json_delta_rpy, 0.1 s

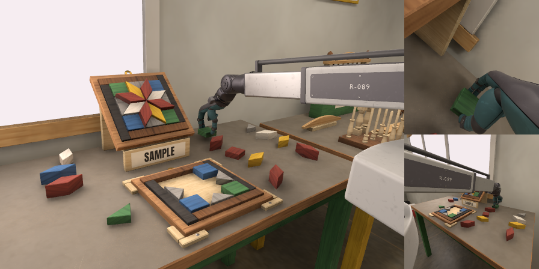R 818 174 886, 0 0 -100, 96 27 0, 49, tips 16 14 122, 23 78 123, 6 78 123, -8 28 68, -17 30 58. Base. Camera -231 677 1281, 85 -39 -34, -40 -91 5

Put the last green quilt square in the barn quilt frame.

{"arm": {"position": {"x": -13.3, "y": 4.2, "z": 16.0}, "grip": 0.37}}
